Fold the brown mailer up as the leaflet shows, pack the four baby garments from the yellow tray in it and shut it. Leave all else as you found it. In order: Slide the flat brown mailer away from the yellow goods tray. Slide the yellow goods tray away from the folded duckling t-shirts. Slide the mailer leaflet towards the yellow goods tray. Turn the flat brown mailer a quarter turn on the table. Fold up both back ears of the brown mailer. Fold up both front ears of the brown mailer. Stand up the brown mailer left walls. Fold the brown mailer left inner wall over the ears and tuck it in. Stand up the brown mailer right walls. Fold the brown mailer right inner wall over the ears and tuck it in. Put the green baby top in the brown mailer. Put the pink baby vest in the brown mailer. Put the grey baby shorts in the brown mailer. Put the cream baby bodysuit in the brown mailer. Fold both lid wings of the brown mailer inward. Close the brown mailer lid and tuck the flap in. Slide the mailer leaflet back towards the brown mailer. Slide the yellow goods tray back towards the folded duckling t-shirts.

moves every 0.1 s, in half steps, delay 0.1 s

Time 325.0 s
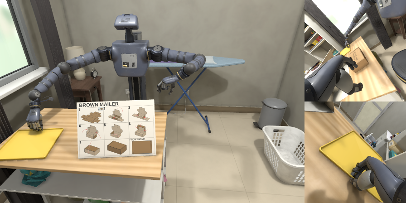C528 R315681508500600500513500401003t517534624i523552623m504552624r488551622l473554609e334610603 L521635536474597502596526495051t515486624i523421625m506420625r490459566l478461560e590602600

Rt499489500i500522502m500517501r500513500
Rt499494500i500522501m500517501r500509500l500510500
R500508500i498518501m500514501r500506500l500504500
Ri496513501
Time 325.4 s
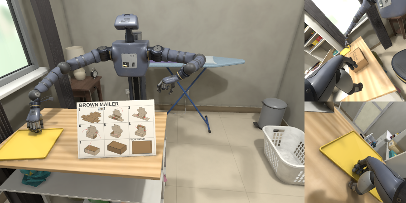C528 R315681508500600500513500401036t515522624i523572624m504573624r488568622l473573610e334610603 L521635536474597502596526495051t515486624i523421625m506420625r490459566l478461560e590602600

hold
Ri497504501m500502501
Ri498502501m500500501
R500502500i499500501m500498501
R498490500i499498501m500497501
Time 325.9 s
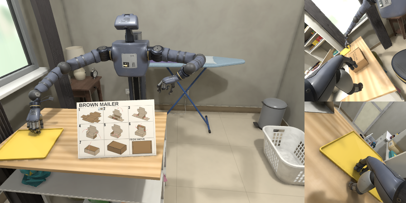C528 R315681508500600500513500401042t515522624i518579625m504578625r488571622l473574610e334609603 L521635536474597502596526495051t515486624i523421625m506420625r490459566l478461560e590602600

R498466500i500497500m500496500
R500438502i502494500m500495500
R505420515i503494500
R512412534m500497500
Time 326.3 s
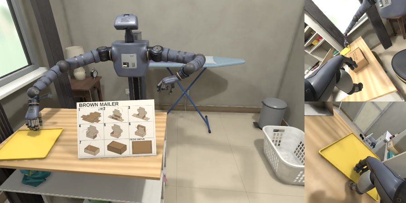C528 R315674508500600500513500401038t515522624i519576626m504574626r488571622l473574610e332606605 L521635535474597502596526495051t515486624i523421625m506420625r490459566l478461560e590602600

R520416553e463450574 Le500502500
R529432572e461458588
R533450581e471474597
R536466585e476488594
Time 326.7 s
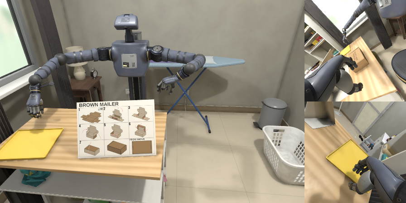C528 R319656519500600500513500401035t515522624i521572626m504571625r488571622l473574610e324596621 L521635535474597502596526495051t515486624i523421625m506420625r490459566l478461560e590603600

R532480573
R524490555
R514496534
R506498513
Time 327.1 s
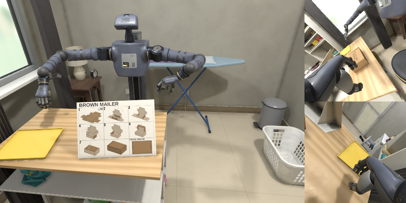C528 R326651535500600500513500401035t515522624i521572626m504571625r488571622l473574610e321595638 L521635536474597502596526495051t515486624i523421625m506420625r490459566l478461560e590602600

hold
hold
hold
hold
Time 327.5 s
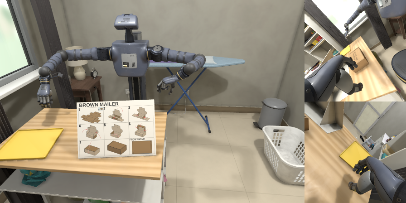C528 R327651537500600501513500401035t515522624i521572626m504571625r488571622l473574610e320595639 L521635535474597502596526495051t515486624i523421625m506420625r490459566l478461560e590602600

hold
hold
hold
hold
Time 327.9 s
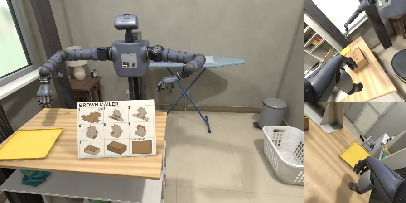C528 R327651537500600501513501401035t515522624i521572626m504571625r488571622l473574610e320595639 L521635535474597502596526495051t515486624i523421625m506420625r490459566l478461560e590602600

hold
hold
hold
hold
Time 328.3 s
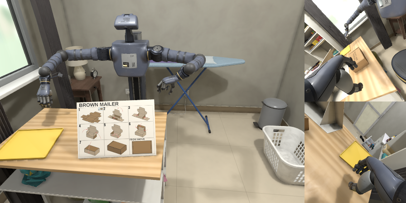C528 R327651537500600501513501401035t515522624i521572626m504571625r488571622l473574610e320595639 L521635535474597502596526495051t515486624i523421625m506420625r490459566l478461560e590602600

done
